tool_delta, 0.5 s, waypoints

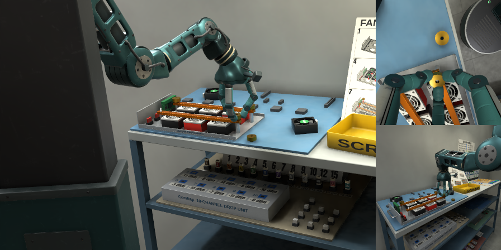R 78 496 1384, -1 100 -2, -99 -1 -15, 18, tips 0 -19 152, 14 8 152, -14 8 151. Base. Camera 1444, -4 35 94, 99 11 0

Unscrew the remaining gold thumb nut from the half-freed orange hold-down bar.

R499497499502498451485t500523488i475483482m522484484 B500500500
